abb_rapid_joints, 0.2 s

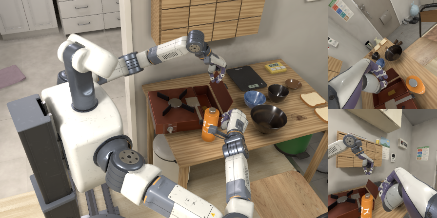R joints 73 64 -83 116 -132 2 -114, 553 -99 299, 21 79 -58, 77 23 59, 0, tips 21 44 81, 17 47 124, 6 43 74, -10 40 66, -22 39 60. L joints 73 24 -49 85 50 -89 26, 667 108 300, 1 1 -100, -95 30 0, 1, tips 15 -39 124, 24 -56 126, 6 -55 125, -10 -41 61, -21 -40 56. Torso joints 635. Base. Camera -155 -775 1177, 40 63 -67, 86 -52 2
T_ROB_R: MoveAbsJ [73.1,64.4,-83.3,116.1,-131.7,1.6,-114.2], vmax, fine, tool0;
T_ROB_R: g_MoveTo 0.0;
T_ROB_R: Set_thumb [21.5,43.8,80.7];
T_ROB_R: Set_index [17.3,47.4,124.4];
T_ROB_R: Set_middle [6.0,43.3,74.3];
T_ROB_R: Set_ring [-9.8,40.3,66.1];
T_ROB_R: Set_little [-22.4,38.6,60.1];
T_ROB_L: MoveAbsJ [72.9,24.1,-48.7,85.3,49.6,-88.8,26.3], vmax, fine, tool0;
T_ROB_L: g_MoveTo 1.3;
T_ROB_L: Set_thumb [14.9,-38.9,124.3];
T_ROB_L: Set_index [24.1,-55.5,125.9];
T_ROB_L: Set_middle [6.2,-54.9,125.5];
T_ROB_L: Set_ring [-10.1,-41.0,61.3];
T_ROB_L: Set_little [-21.4,-40.1,55.6];
Set_torso [635.4];
Set_base [0.0,0.0,0.0];

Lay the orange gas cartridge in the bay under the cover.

T_ROB_R: Set_thumb [21.4,43.8,80.8];
T_ROB_R: Set_index [17.4,48.9,124.9];
T_ROB_R: Set_middle [6.2,43.3,75.0];
T_ROB_R: Set_ring [-9.8,40.4,66.1];
T_ROB_R: Set_little [-22.6,38.4,60.5];
T_ROB_L: MoveAbsJ [70.7,24.6,-47.4,86.4,51.0,-87.4,27.2], vmax, fine, tool0;
T_ROB_L: g_MoveTo 52.0;
T_ROB_L: Set_thumb [14.9,-10.9,124.3];
T_ROB_L: Set_index [25.1,-83.5,125.9];
T_ROB_L: Set_middle [6.2,-78.9,125.5];
T_ROB_L: Set_ring [-10.2,-42.0,63.7];
T_ROB_L: Set_little [-21.4,-40.1,57.6];
